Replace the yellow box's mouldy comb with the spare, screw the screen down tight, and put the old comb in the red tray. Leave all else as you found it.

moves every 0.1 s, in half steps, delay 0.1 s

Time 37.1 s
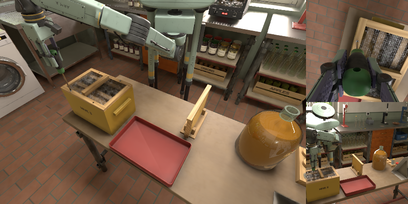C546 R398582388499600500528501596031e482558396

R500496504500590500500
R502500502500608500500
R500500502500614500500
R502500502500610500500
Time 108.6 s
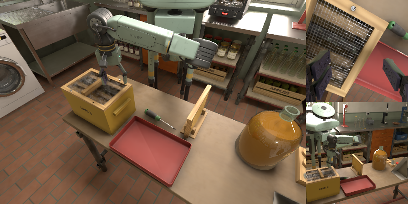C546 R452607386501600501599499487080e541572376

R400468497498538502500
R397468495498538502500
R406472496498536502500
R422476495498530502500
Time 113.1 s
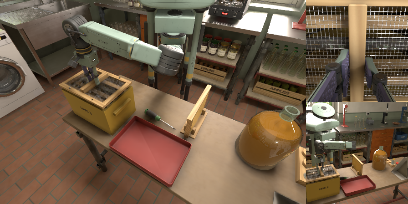C546 R427615398500600500585500447021e511576374

hold
R500496500
R500490500
R500484500
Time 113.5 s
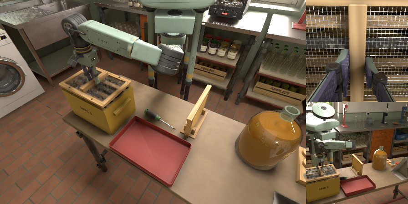C546 R427615397500600500585500447021e511576374

R500480502
R505486514
R512494527
R521498549
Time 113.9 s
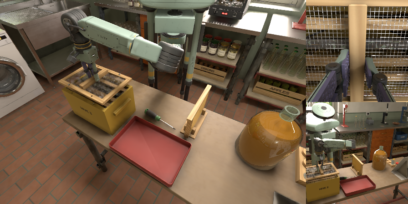C546 R428611400500600500585500447021e511574374

R531500570
R538500586e506488504
R543498599e500486506
R545498603e495482508
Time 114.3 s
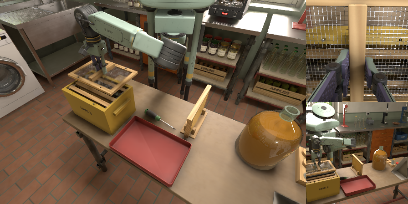C546 R435611416500600499585500447021e513571375

R545500605e487482511
R543502603e468502504
R540506596e460506505
R533524580e468502506
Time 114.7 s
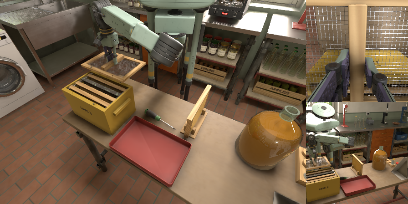C546 R444612438500600499585500447021e509569377

R526546558e464522498
R516574535e461552487
R505594516e473556484
R500604504e487546485
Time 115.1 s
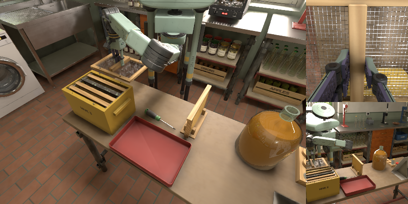C546 R449625449500600500585500447021e501574377

R500606502e491542487
R500606502500502502500e489544489
R500604500e487544491
R500592500e489536493
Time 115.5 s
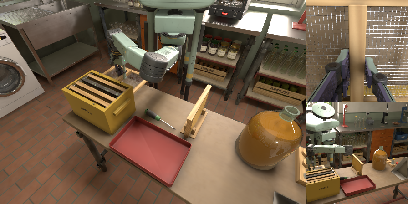C546 R449646450500600500585500447021e498584374

R500576500e492530495
R500556498e492524499
R500534498e496516498
R500522500e496514498
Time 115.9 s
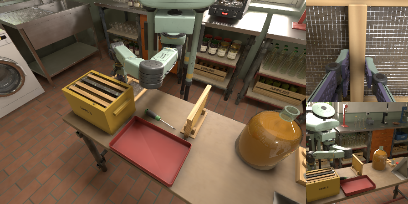C546 R449664449500600500585500447021e496591373

R500510500
R500504500
hold
hold
R500502500500500500523
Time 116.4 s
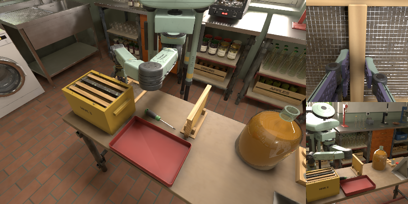C546 R449666450500600500585500447021e495593373

hold
hold
hold
hold
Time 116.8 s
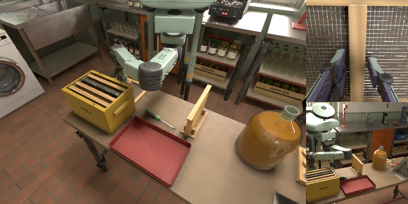C546 R449667450500600500585500447033e495593373

hold
hold
hold
R500492500
R500482500
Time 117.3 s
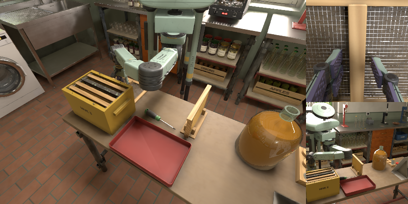C546 R449666450500600500585500447044e495593373

R500470500
R500462500
R500464498500506500500
R498468496500512500500
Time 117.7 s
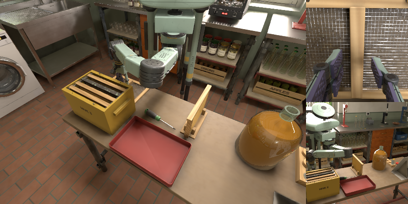C546 R449659450500600500584500446044e496590373

R498454494500522500500
R495434492500534500500
R493414490500544500500
R493404488500550500500e504488504
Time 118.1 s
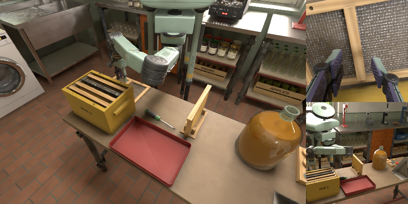C546 R449649448500600500574500433044e499587373

R491400487500552498500e498490504
R491402485500552498500e492488507
R487414479498552500500e498480506
R482430467498552500500e510472505
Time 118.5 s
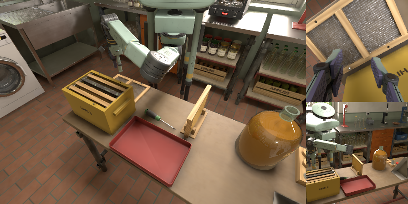C546 R446625445500600500539501408044e500584374

R471446450500552498500e522470505
R464464434500550498500e522484501
R457476423500550500500e520494497
R452482417500550502500e516496497
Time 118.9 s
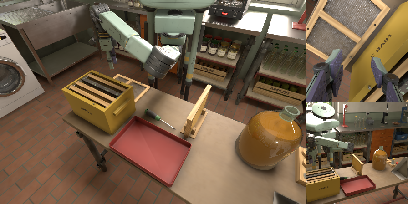C546 R440615433500600500501500400044e503579374

R450482411498552502500e512494499
R452484413498550500500e504490504
R457484423498544500500e494498502
R464486434498538502500e494496502
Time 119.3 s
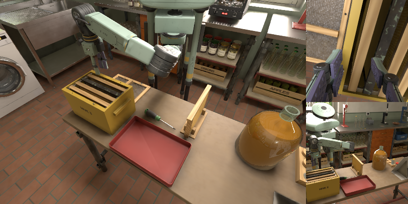C546 R430611414501600501464501407044e506578374

R473490454498528502500e498484506
R484496473498516502500e500484506
R491498489498508502500e500492504
hold
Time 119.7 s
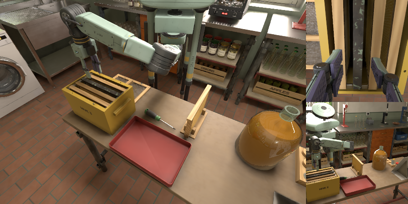C546 R425609405500600500447500415044e505576375

hold
R500500500500500500500
hold
R504508498
R510518495500500500483
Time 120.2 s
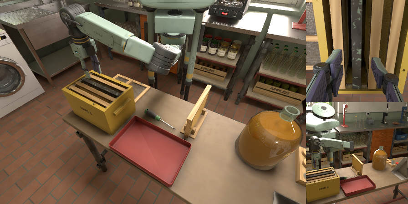C546 R424609405500600500447500415044e505576375

R515530491
R517540489
R517548489
R515548491500498500500
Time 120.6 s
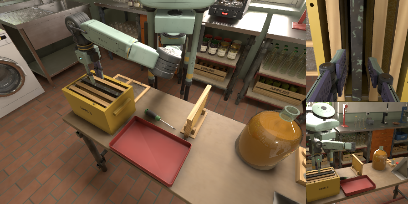C546 R428616403500600500447500415029e509579373

R510542495
R504534498
R502526500
R500518500
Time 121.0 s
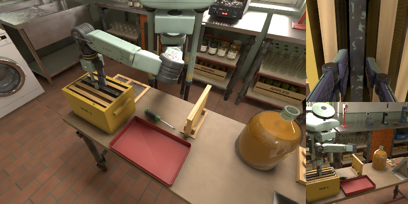C546 R430625402500600500447500415027e512584371

R500510500
R500506500
hold
hold
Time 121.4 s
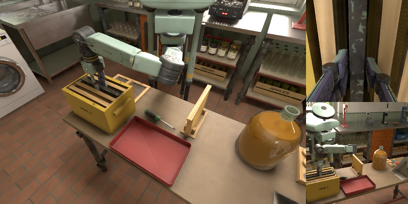C546 R430627402500600500447500415027e512585370

R500500500500500500484
hold
hold
hold
hold
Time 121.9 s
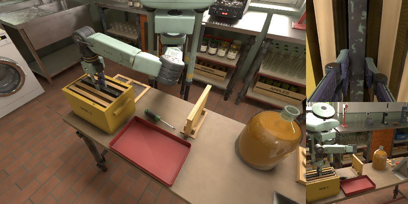C546 R430627402500600500447500415022e512585370

hold
hold
hold
hold
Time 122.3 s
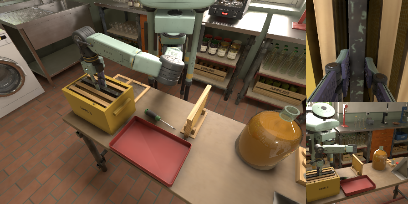C546 R430627402500600500447500415021e512585370

hold
R500494500
R500486500
R500470500
R500454500
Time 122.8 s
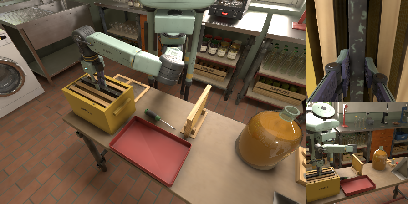C546 R430626402500600500447500415021e512584370

R500432500
R500414500
R500406500
R500402500
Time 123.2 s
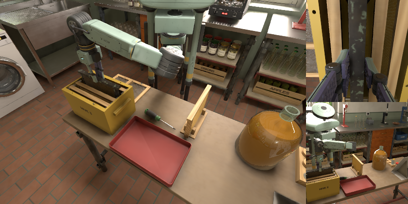C546 R430612402500600500447500415021e511577373

R500402500
R500410502
R502422500
R506432494
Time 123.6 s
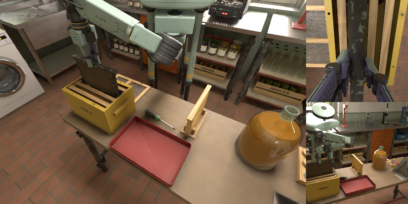C546 R430591402500600500447500415021e509567378

R517450483496500502500
R532468470492500505500e538482503
R553482452488500507500e566492494
R566492440488500507500e579506487
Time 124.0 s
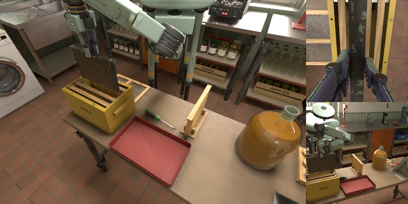C546 R434579398498600497447497415021e512562381

R576498431486500507500
R577500429485500509500
R579502427485500509500e602516501
R580504431485500509500e605510513
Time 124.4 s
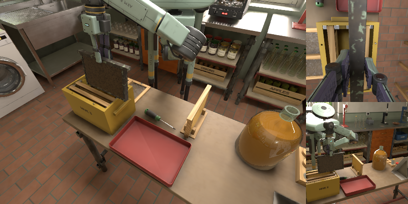C546 R450579383491599486448484416021e532565378

R580506431485500509500e603518515
R579506429485500509500e604514525
R579508429485500509500e598520528
R582508430485500509500e592534526
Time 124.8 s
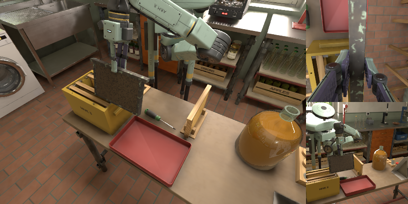C546 R465580370484596477449472419021e555568382

R580510431485500509500e589528536
R576518431483500509500e585534539
R566534442483500509500
R555550448485500509500
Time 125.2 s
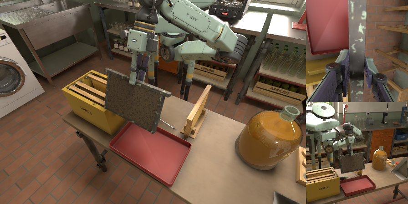C546 R483582354478591465452459423021e575575389

R541560459486500507500
R528560472490500507500
R517544485492500505500
R509530491
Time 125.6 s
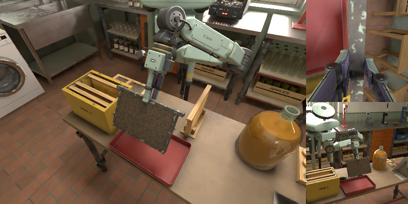C546 R494595343471584455455446429021e586590393

R504514496498500500500
hold
hold
hold
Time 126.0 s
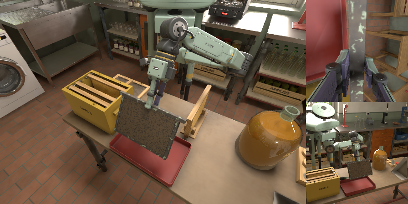C546 R496600342471583453455444430021e588594394

Re505488508
Re514466523
Re518448537
Re517444541
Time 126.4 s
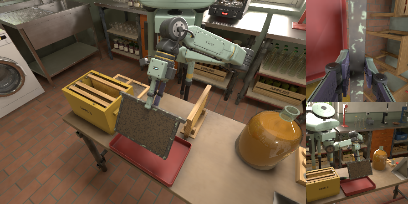C546 R496600342471583453455445430021e590590396

Re513444541
Re508460530
hold
R500500500500500502500
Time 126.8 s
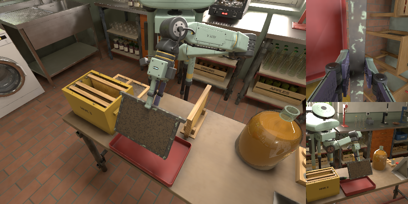C546 R496599342471583453455444430021e592579404

hold
hold
hold
R500508500
R500522500
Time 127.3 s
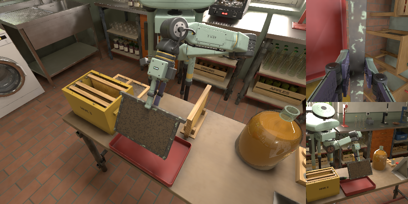C546 R496600342470583453455444430021e592579404

R500542502
R500560502
R498576500
R498586500
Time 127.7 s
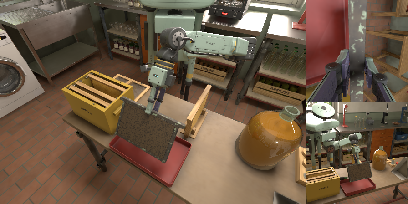C546 R495607342470583453455444430021e594583404

R498586500
R498574498
R496562496
R496550496
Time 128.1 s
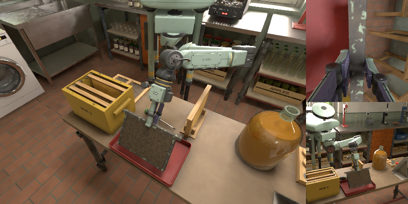C546 R495627342470583453455444430021e596591404

R498538498
R498526498
R498514498
R500508498
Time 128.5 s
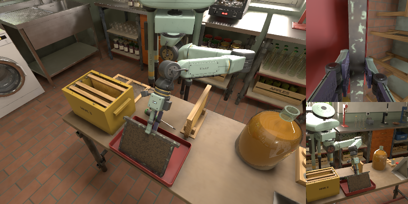C546 R494636341470583453455444430021e596595403

hold
hold
hold
R500500500500500500514
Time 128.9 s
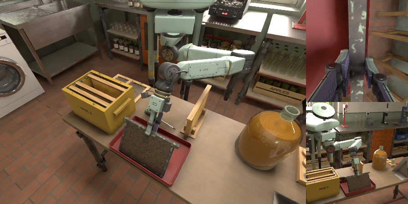C546 R494637340470583453455444430021e596596403

hold
hold
hold
hold
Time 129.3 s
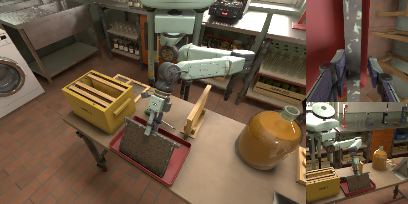C546 R494637340470583453455444430033e596596403

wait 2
R502502502498500500500
R502506506496500502500
R507516512498500502503
R511524517500500500506
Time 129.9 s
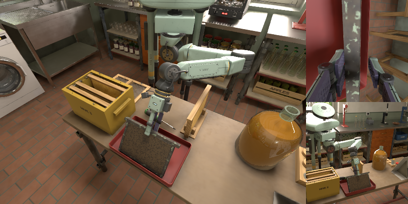C546 R494638341469582452456443431035e597597403

R511530515502500498500
R509534513506500496508
R507538510508500495500
R505538508508500495515
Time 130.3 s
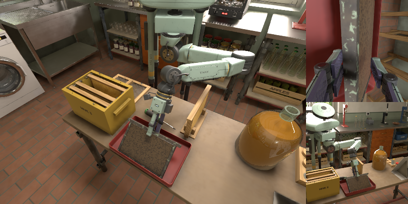C546 R496643344470583453455444430043e599599406

R500540504510500493500
R498542498511500491516
R498540496512500493500
R498536496512500493513
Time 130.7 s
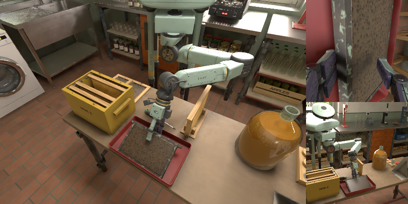C546 R497653345475588460453452426065e597601403

R500532498512500493500
R500528500511500491507
R500522502510500493500
R500518502508500495500
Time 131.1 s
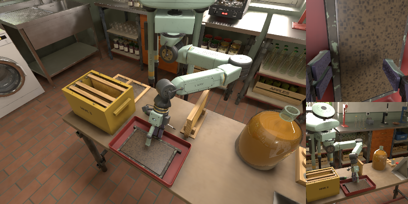C546 R497660345479592468450462422081e593601398

R502512504
R504508504502500498500
R504504506
R504500506
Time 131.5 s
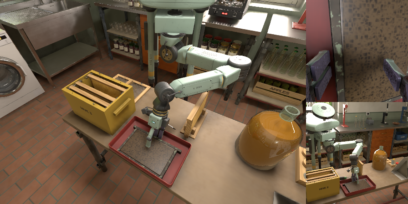C546 R497663345481594471449465421080e592602397

R502500504
R500500502
hold
hold
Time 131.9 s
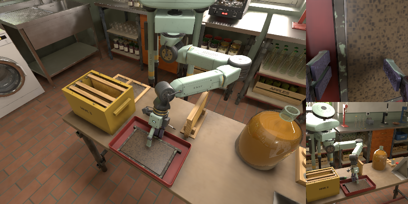C546 R498664346482594471449466421080e593601397

R500488500
R500474500
R500454500
R502442500
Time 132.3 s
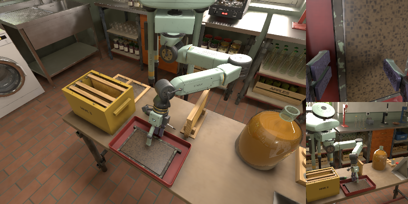C546 R498660346482594471449466421080e593600398

R508454501502492502500
R518468503508480503480
R534462506514464505500
R551444511518446507500
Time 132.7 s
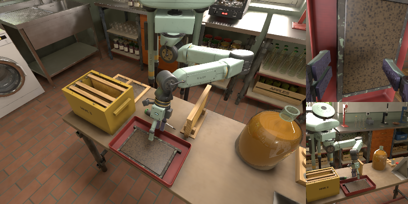C546 R501650347483595473459469414076e593595399

R563432514522434507500
R569424513524426506500
R571422513524422504500
R575418515524420502500
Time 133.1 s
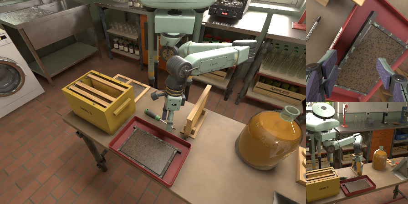C546 R515634350489598482509483402060e597586407

R573420515522422501500
R571422513520422499500
R563430514518428495500e496462524
R557438512516436493500e497480512
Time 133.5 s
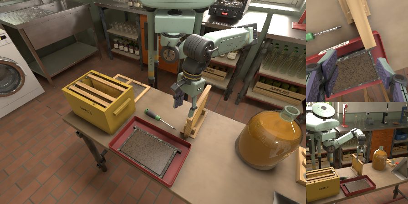C546 R529619353495600492558497418060e598573417

R541456507510454495500e497482510
R526474504506472496500
R512488501504488498500
hold
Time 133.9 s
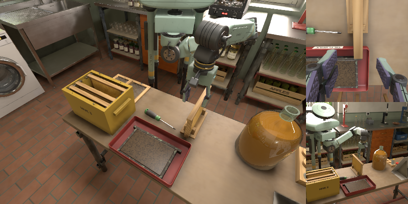C546 R538608355500600500584500445060e597569420

hold
R500500500
R502500502
R505504508
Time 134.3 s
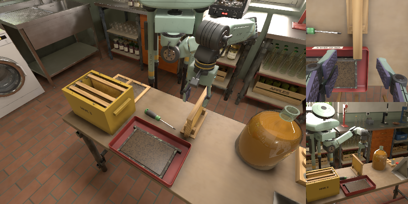C546 R539608355500600500584500445060e597569420

R511510517500498500484
R520520533
R529526546
R538534558
